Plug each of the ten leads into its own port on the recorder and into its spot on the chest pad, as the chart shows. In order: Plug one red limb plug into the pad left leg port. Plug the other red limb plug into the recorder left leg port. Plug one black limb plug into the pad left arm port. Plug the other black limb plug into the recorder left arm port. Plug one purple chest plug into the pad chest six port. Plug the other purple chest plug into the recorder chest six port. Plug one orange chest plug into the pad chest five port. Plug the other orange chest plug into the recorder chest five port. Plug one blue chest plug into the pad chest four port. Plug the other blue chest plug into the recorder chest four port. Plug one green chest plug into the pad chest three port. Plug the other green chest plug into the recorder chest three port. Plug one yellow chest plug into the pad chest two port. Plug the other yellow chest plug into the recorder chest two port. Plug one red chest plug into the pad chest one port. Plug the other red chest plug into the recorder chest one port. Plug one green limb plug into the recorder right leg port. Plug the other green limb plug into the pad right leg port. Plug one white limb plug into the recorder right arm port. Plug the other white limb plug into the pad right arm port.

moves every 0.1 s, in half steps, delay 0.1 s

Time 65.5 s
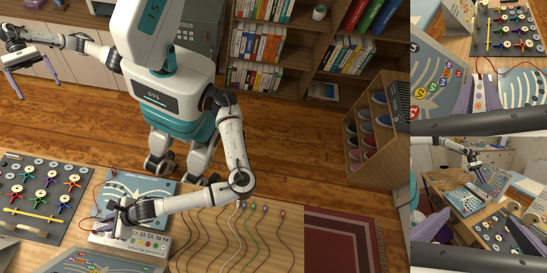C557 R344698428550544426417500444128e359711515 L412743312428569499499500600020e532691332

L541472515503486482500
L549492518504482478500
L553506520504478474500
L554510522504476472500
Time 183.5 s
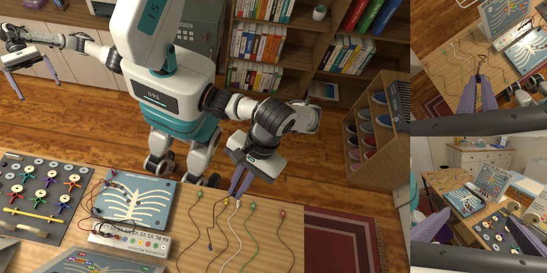C557 R344698428550544426417500444128e359711515 L522662314480595476422500563011e574651367

L443492534485510515500e511530489
L447502536489510513500e509528489
L462506527491506509500e507524490
L477504516496504506500
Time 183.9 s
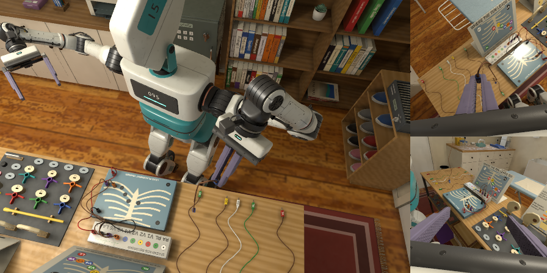C557 R344698428550544426417500444128e359711515 L510659321468588466427500568011e576657365

L489502507
hold
L500500500
hold
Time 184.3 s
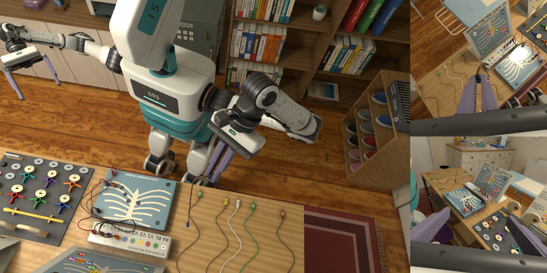C557 R344698428550544426417500444128e359711515 L507660323465587464428500570011e577658364

hold
hold
hold
hold
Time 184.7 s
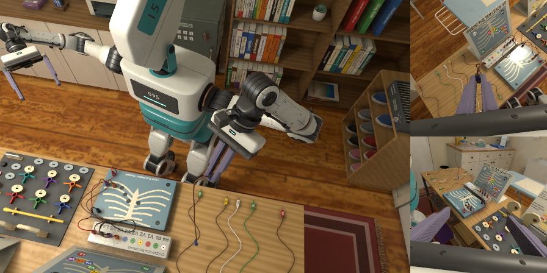C557 R344698428550544426417500444128e359711515 L507660323465587465428500570011e577658364

hold
hold
hold
hold
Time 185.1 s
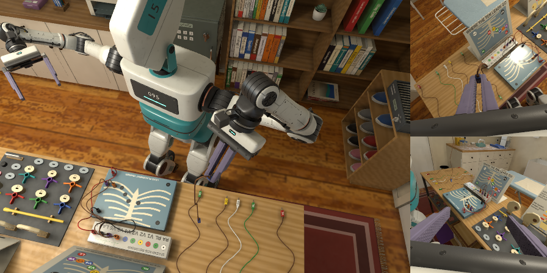C557 R344698428550544426417500444128e359711515 L507660323465587465428500570011e577658364

hold
hold
hold
hold
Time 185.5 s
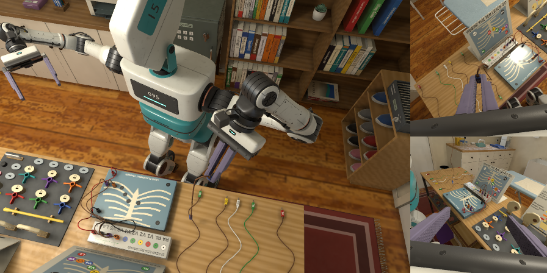C557 R344698428550544426417500444128e359711515 L507660323465587464428500570011e577658364

hold
hold
hold
hold
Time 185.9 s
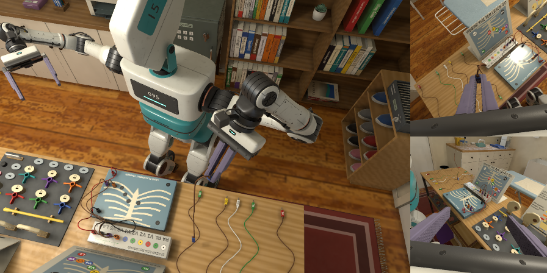C557 R344698428550544426417500444128e359711515 L507660323465587464428500570011e577658364

hold
hold
hold
hold
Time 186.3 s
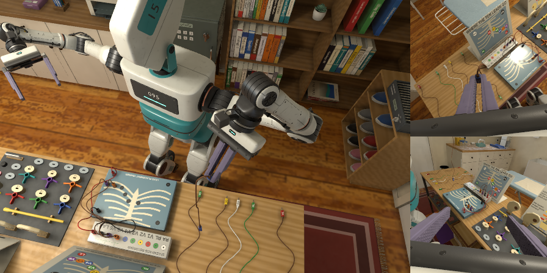C557 R344698428550544426417500444128e359711515 L507660323465587464428500570011e577658364

hold
hold
hold
hold
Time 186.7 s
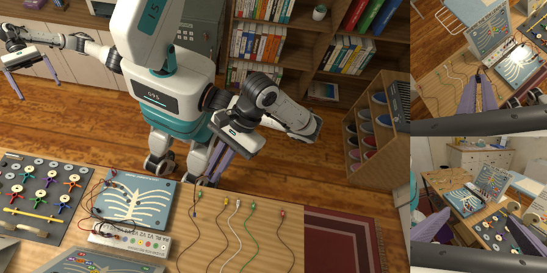C557 R344698428550544426417500444128e359711515 L507660323465587464428500570011e577658364

hold
hold
hold
hold
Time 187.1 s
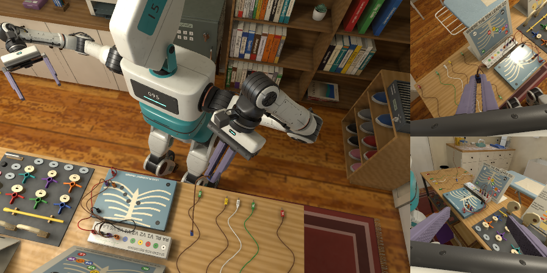C557 R344698428550544426417500444128e359711515 L507660323465587464428500570011e577658364

hold
hold
hold
hold
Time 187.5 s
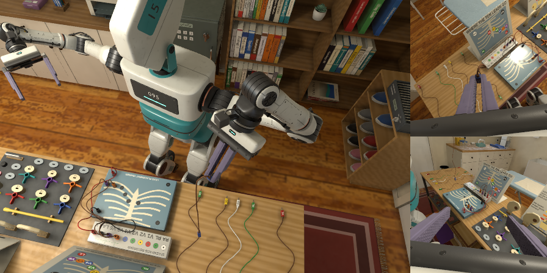C557 R344698428550544426417500444128e359711515 L507660323465587464428500570011e577658364

hold
hold
hold
hold
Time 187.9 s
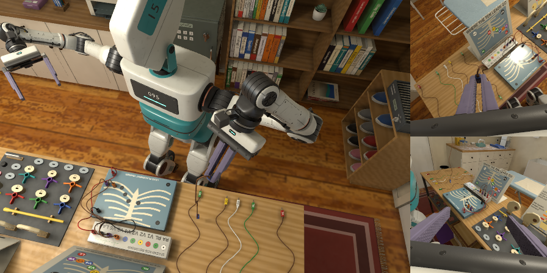C557 R344698428550544426417500444128e359711515 L507660323465587464428500570011e577658364

hold
hold
hold
hold
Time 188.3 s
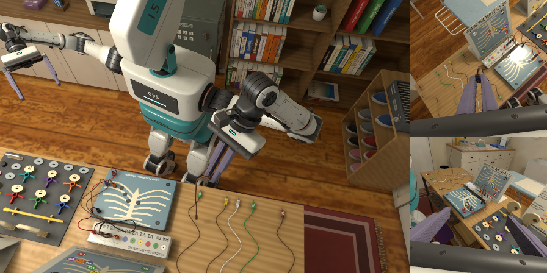C557 R344698428550544426417500444128e359711515 L507660323465587464428500570011e577658364

hold
hold
hold
hold
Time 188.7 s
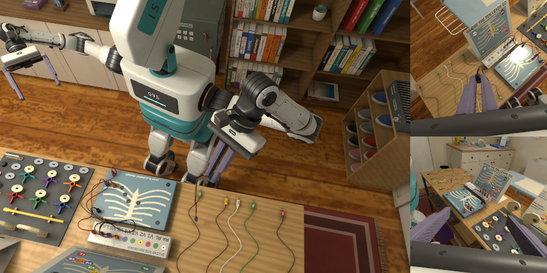C557 R344698428550544426417500444128e359711515 L507660323465587464428500570011e577658364

hold
hold
hold
hold
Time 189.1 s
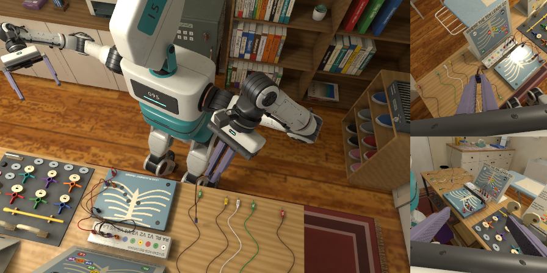C557 R344698428550544426417500444128e359711515 L507660323465587464428500570011e577658364

L490508501498502502500
L478520502498506502500
L462536505498512504500
L443550508496516506500
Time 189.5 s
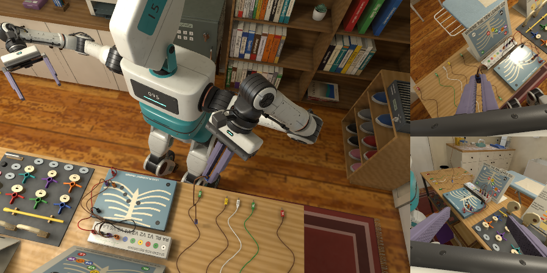C557 R344698428550544426417500444128e359711515 L505662323464586464430500571011e577659364

L431560511493518508500
L423566512495520508500
L421570514495522510500
L419572516495524510500
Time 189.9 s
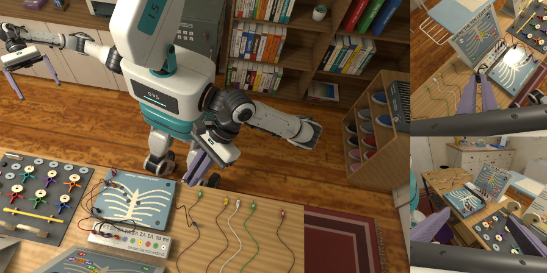C557 R344698428550544426417500444128e359711515 L491675326456583466439500579011e578665362

L420572522495524510500
L422570526495522510500e498510494
L425570532495522510500
L425568538495522510500
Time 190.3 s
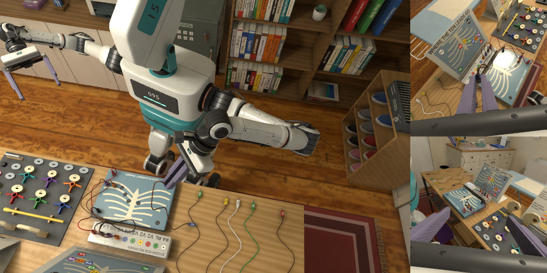C557 R344698428550544426417500444128e359711515 L473690330446579472454500589011e577668360

L425570540497522510500
L425570540497524510500
L425570540497522512500
L427570541497520510500e462496467
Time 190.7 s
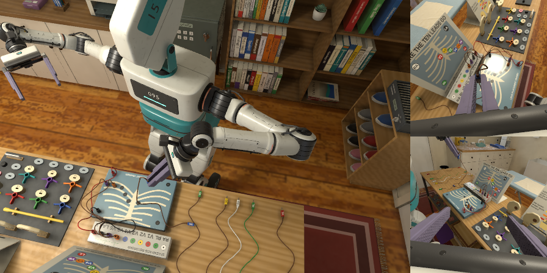C557 R344698428550544426417500444128e359711515 L457706339437575479469500595011e573669355

L431574539499516508500e451488464
L433576537500512506500
L435578535498508504500
L437580531
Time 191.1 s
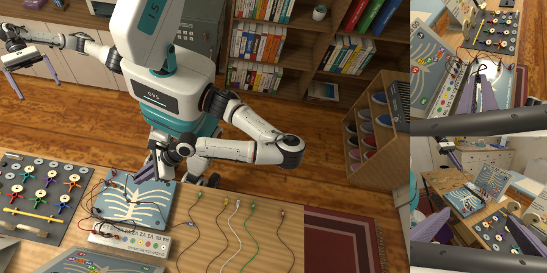C557 R344698428550544426417500444128e359711515 L442722347431571487481500598011e563667347

L439580532
L439580532
L437580531500500502500e403552461
L437578531e406558469
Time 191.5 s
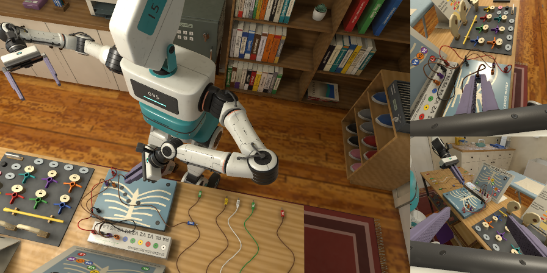C557 R344698428550544426417500444128e359711515 L428740355430571488483500598011e543672336

L446574526e417564480
L456568521e435566489
L473560512e458552495
L486548505
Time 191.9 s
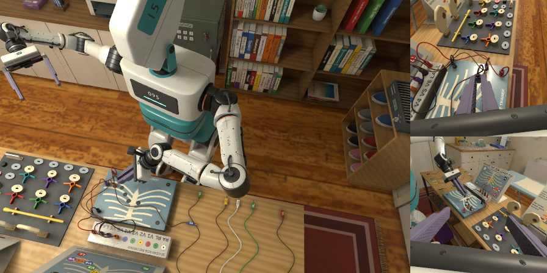C557 R344698428550544426417500444128e359711515 L418754360430570488483500599011e525686331

L494530502
L498518500
L500510500
hold
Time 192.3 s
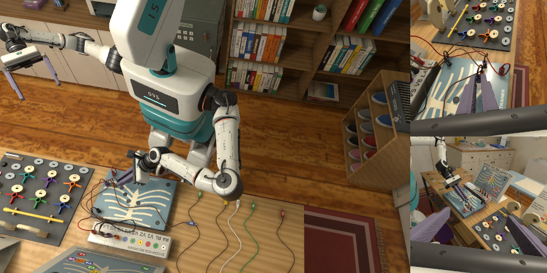C557 R344698428550544426417500444128e359711515 L415763362430570487483500599011e522692331

hold
hold
L502504498
L504508496
L506514496
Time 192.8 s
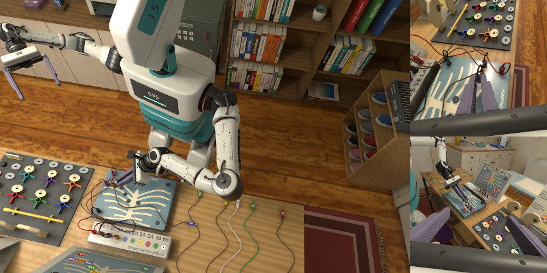C557 R344698428550544426417500444128e359711515 L415764362430570487483500599011e522693331

L506518496502500502500
L502516496
L496514498
L494512500
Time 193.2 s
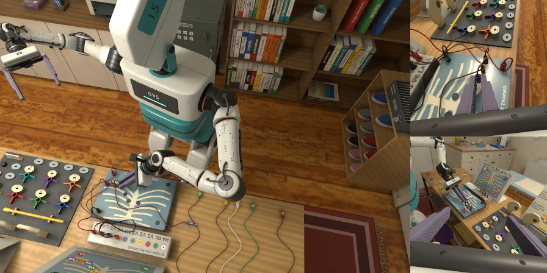C557 R344698428550544426417500444128e359711515 L416768361429569488483499599011e524696332

L496512500
L498514500
L500518500
L500522500e494510502
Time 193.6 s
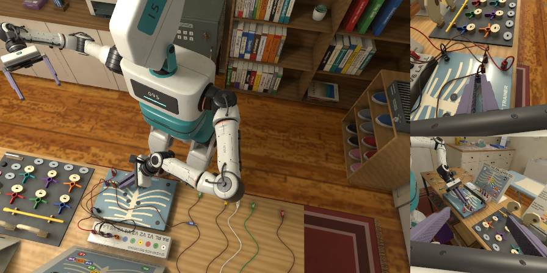C557 R344698428550544426417500444128e359711515 L415770361429569488483499599011e523698332

L500524500
L502524498
L502526498
hold
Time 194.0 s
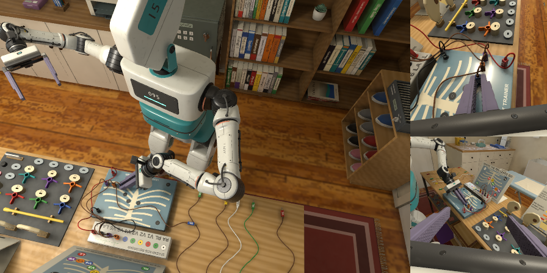C557 R344698428550544426417500444128e359711515 L415773361428568488483500599011e524700332

hold
hold
L502506500
L502496500
L502494500
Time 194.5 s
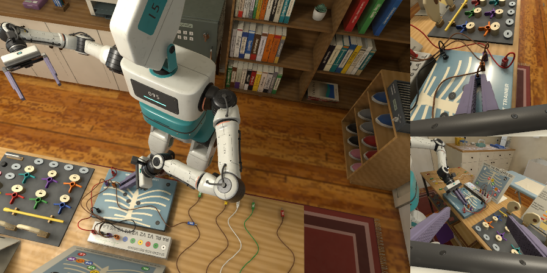C557 R344698428550544426417500444128e359711515 L415773361428568488483500599011e524700332

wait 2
L502494500
hold
L502498500
L502500500498500500510
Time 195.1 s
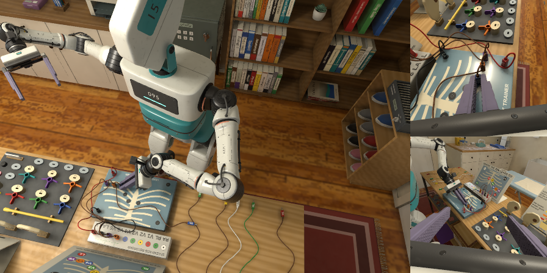C557 R343698428550544426417500444128e359711515 L415773361429569488483499599011e523700332

L502500500500500500509
hold
hold
hold
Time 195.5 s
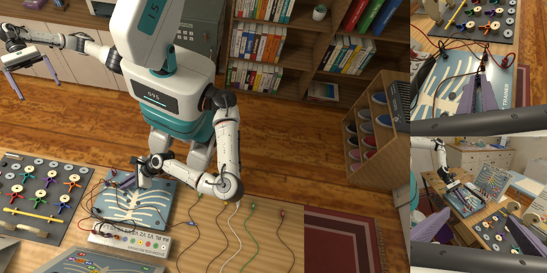C557 R344698428550544426417500444128e359711515 L415773361429569488483499599015e523700332

hold
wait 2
L504496500
L510492501
L518484501
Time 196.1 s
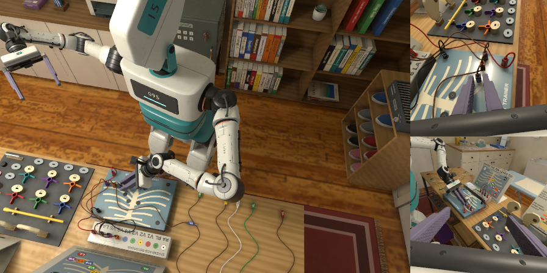C557 R344698428550544426417500444128e359711515 L416772361429569488483499599020e524699332

L524476504
L530468506e524470500
L532460506
L532448506
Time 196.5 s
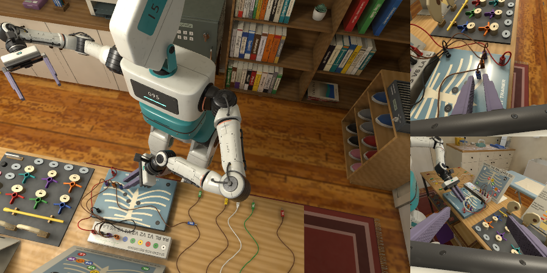C557 R344698428550544426417500444128e359711515 L421767361429569488483499599020e529695332

L528436504
L522424502e530436506
L520416500500500498500e525424512
L525426494501500492500e527420516
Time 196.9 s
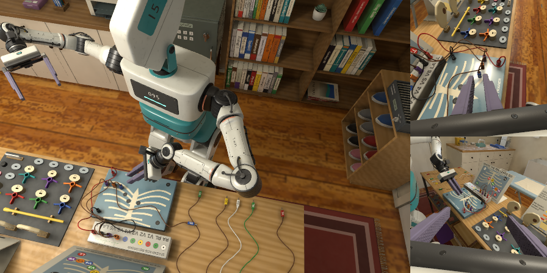C557 R344698428550544426417500444128e359711515 L427753362429569488483499599020e536685333

L533446486503498486500
L542470477504498478500
L551492468504498470500
L557506462507496466500
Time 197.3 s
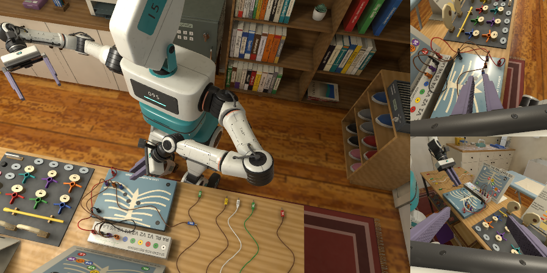C557 R344698428550544426417500444128e359711515 L434741360436576488482500598020e543669337

L559512462507496464500
L561512462507496464500e507476511
L561512460507496464500e501480508
L561514460509496465500e496486504
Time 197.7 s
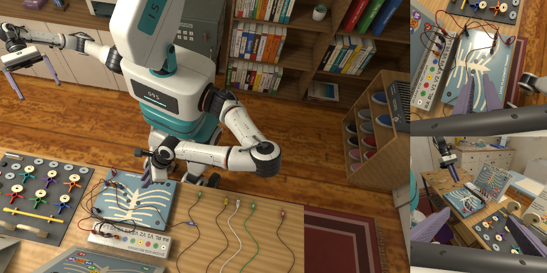C557 R344698428550544426417500444128e359711515 L447743351458590491479500598020e546663340

L561516462509498465500
L561518464507498464500
L561522466507496464500
L559524464509496465500
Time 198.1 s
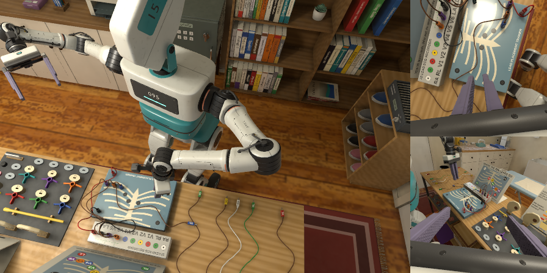C557 R344698428550544426417500444128e359711515 L460746343483598496477500597020e545661340

L559526464509496465500
L559526464507498464500
L559526464507498464500e463500491
L557526464509496467500
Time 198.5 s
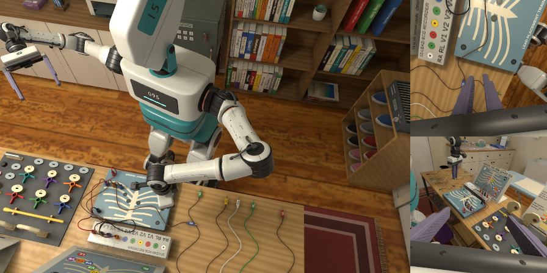C557 R344698428550544426417500444128e359711515 L473751335509600503475500597020e539662338

L555526466509496467500
L548530474509498465500e453528482
L540536481509498465500e449542480
L527540488506498468500
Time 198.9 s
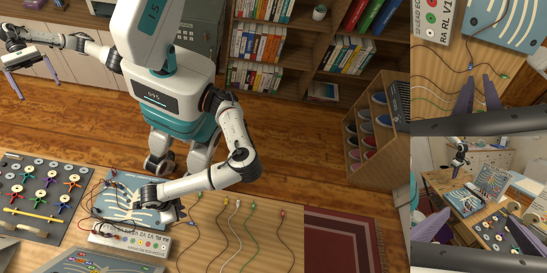C557 R344698428550544426417500444128e359711515 L485758328534593510472499596020e530665335

L517540493506498474500
L508530499503498482500
L502520500503500490500
L500510500500500494500
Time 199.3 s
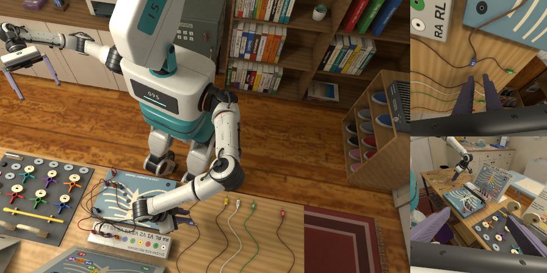C557 R344698428550544426417500444128e359711515 L490766326552584516471500596020e519674333

hold
L500500500
hold
hold
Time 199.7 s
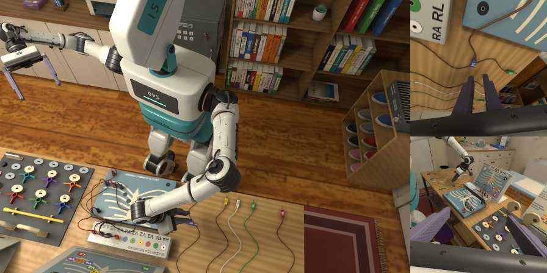C557 R344698428550544426417500444128e359711515 L490767326554583516470500596020e517675333

L500500500500504500500
L502500498500508500500
L504502498500512500500
L504502496500518498500
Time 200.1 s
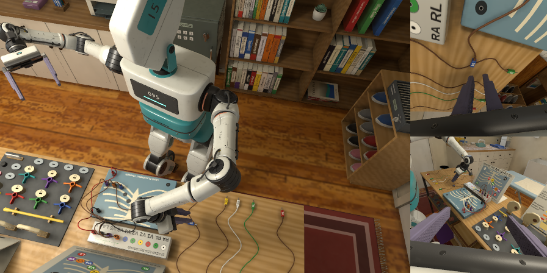C557 R344698428550544426417500444128e359711515 L490767326554583515473500596020e517675333

L506502496502524498500
L506504496500528496500
L508504497500530496500
L506504494500530498500
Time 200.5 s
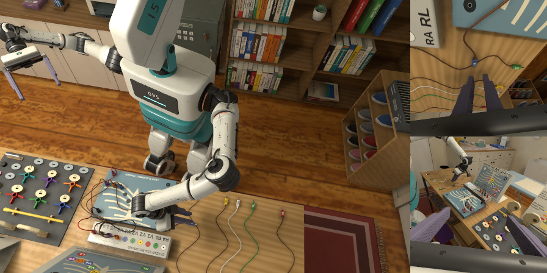C557 R344698428550544426417500444128e359711515 L491768326558582505490500600020e516674333

L506502494500526498500
L506502496500522498500
L502502498500514498500
L502502498500508498500
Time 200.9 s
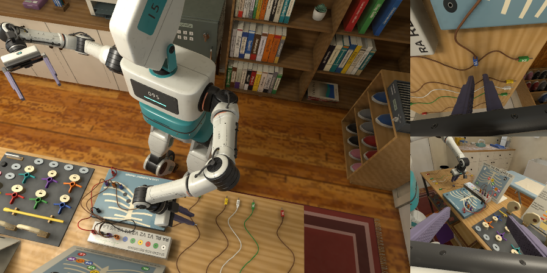C557 R344698428550544426417500444128e359711515 L493768325559581494511500599020e516673333

hold
L500500500
hold
hold
L498510500500500502500
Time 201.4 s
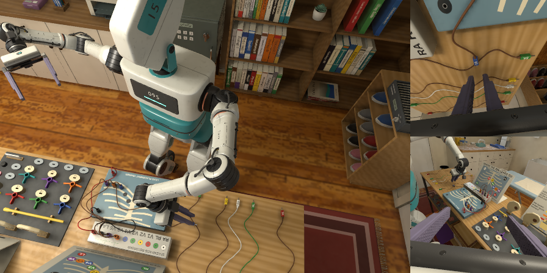C557 R344698428550544426417500444128e359711515 L493768324559580492514500599020e515673333

L496524500e502520496
L494536500502500504500e502534494
L494542500e502538494
L496538500e498532496
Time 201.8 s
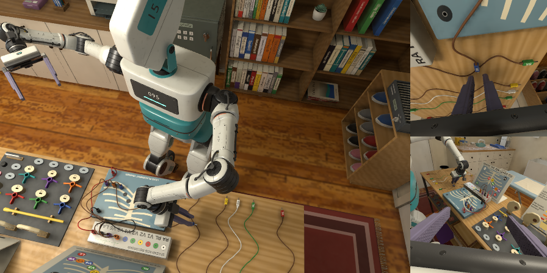C557 R344698428550544426417500444128e359711515 L492774324558581492514499599020e516677332

L498532500500500502500e496520498
L498522500e494510500
L500514498
L500506500
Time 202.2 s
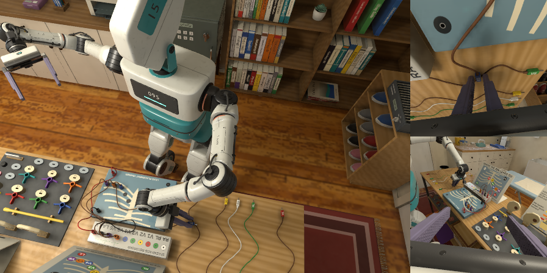C557 R344698428550544426417500444128e359711515 L491780324557582492514500599020e515682332

hold
L500500500500500500480
hold
hold
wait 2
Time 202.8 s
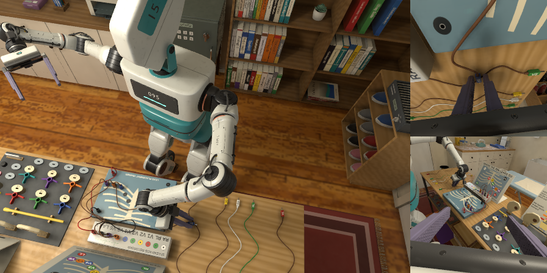C557 R344698428550544426417500444128e359711515 L491781324557582492514500599014e514682332

hold
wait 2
L500488500
L498474500
L494454500500500502500
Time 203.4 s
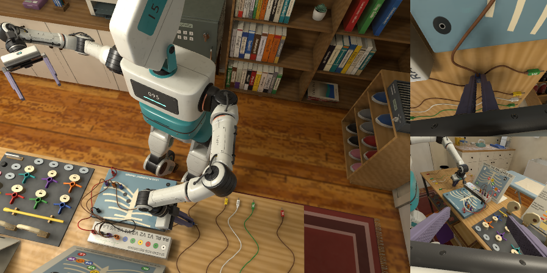C557 R344698428550544426417500444128e359711515 L491780324557582492514500599011e515682332

L488436499502498506500
L476420498503498512500
L464412495503498518500
L452412492502498524500
